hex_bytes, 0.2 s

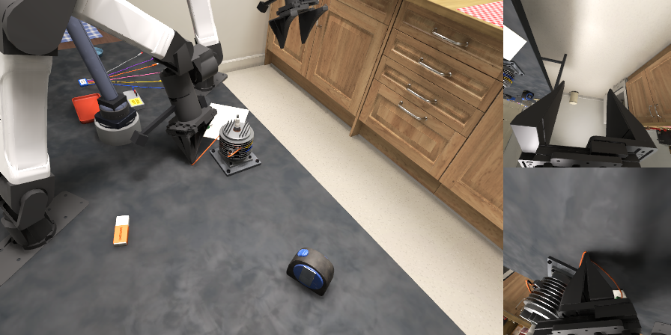R -93 520 552, 30 95 -12, -83 32 45, 0. L 148 387 920, 29 86 -42, 83 -1 55, 75. Camera 533, 6 69 72, 100 -8 0

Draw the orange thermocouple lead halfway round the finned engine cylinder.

7FF7C37FA8458067F1D74800800800800800800000
